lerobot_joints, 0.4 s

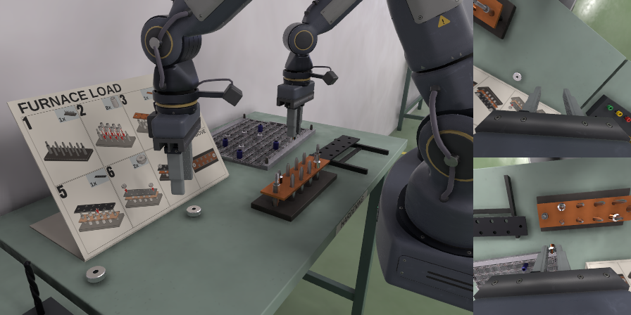R joints -17 33 -1 109 -27 47 40, 428 -117 118, 0 0 -100, 8 100 0, 16. L joints -21 30 -38 100 -2 51 12, 459 291 146, 0 0 -100, -40 92 0, 44. Torso joints 571. Base. Camera 100 716 418, 47 -79 -39, -86 -51 -1
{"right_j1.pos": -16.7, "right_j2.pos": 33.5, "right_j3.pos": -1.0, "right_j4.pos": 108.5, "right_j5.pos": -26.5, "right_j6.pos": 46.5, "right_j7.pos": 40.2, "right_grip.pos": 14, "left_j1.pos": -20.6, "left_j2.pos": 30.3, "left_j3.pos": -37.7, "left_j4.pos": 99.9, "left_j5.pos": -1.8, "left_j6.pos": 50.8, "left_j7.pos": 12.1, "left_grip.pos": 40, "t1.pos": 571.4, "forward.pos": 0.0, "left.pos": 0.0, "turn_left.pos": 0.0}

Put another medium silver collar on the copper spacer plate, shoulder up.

{"right_j1.pos": -29.9, "right_j2.pos": 36.8, "right_j3.pos": 1.1, "right_j4.pos": 108.9, "right_j5.pos": -24.6, "right_j6.pos": 47.4, "right_j7.pos": 54.3, "right_grip.pos": 0, "left_j1.pos": -20.6, "left_j2.pos": 30.3, "left_j3.pos": -37.7, "left_j4.pos": 99.9, "left_j5.pos": -1.7, "left_j6.pos": 50.8, "left_j7.pos": 12.0, "left_grip.pos": 40, "t1.pos": 571.4, "forward.pos": 0.0, "left.pos": -0.1, "turn_left.pos": 0.0}
